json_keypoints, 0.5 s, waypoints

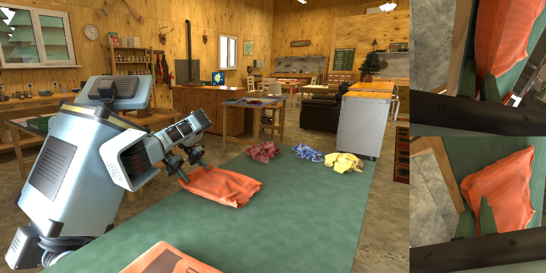R 535 -221 826, 1 -79 -62, 1 -62 79, 8. L 364 -224 827, 1 -78 -62, 1 -62 78, 8. Base. Camera -413 -960 1374, 75 59 -29, 62 -79 -2
{"right": {"points": [534.0, -127.2, 899.8, 535.2, -212.8, 814.5, 535.5, -230.2, 836.6]}, "left": {"points": [363.3, -129.9, 901.1, 364.4, -232.8, 837.7, 364.2, -215.4, 815.7]}, "base": [0.0, 0.0, 0.000]}

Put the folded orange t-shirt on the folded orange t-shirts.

{"right": {"points": [533.9, -135.3, 946.7, 534.8, -211.0, 852.6, 534.9, -230.0, 871.8]}, "left": {"points": [363.5, -140.7, 947.7, 363.7, -235.0, 872.4, 363.6, -216.9, 854.1]}, "base": [0.2, 0.2, 0.000]}
